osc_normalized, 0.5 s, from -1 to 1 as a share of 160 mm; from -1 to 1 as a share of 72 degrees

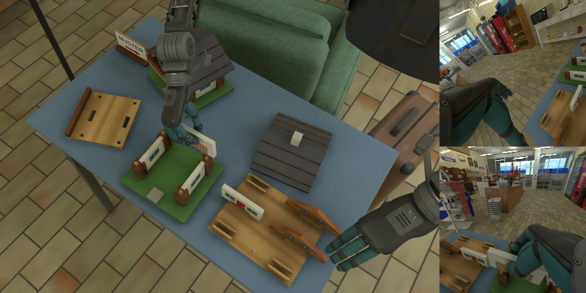R 511 -318 153, -2 55 -84, 100 4 0, 9, tips 15 33 125, 21 56 126, 4 57 125, -13 56 122. L 577 103 307, 3 -8 -100, -90 44 -6, 96, tips 15 12 123, 21 -106 124, 4 -106 125, -13 -107 122. Base. Camera 878 11 960, -41 -28 -87, -58 82 1

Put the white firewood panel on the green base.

[0.044, -0.191, -0.076, 0.013, 0.002, 0.008, 1.00, 0.000, 0.000, 0.000, 0.000, 0.000, 0.000, 0.000, 0.000, 0.000, 0.000, 0.000, 0.000, 0.000, 0.000, 0.000, 0.000, 0.000, 0.000, -1.00, 0.000, 0.000, 0.000, 0.000, 0.000, 0.000, 0.000, 0.000, 0.000, 0.000, 0.000, 0.000, 0.000, 0.000, 0.000]
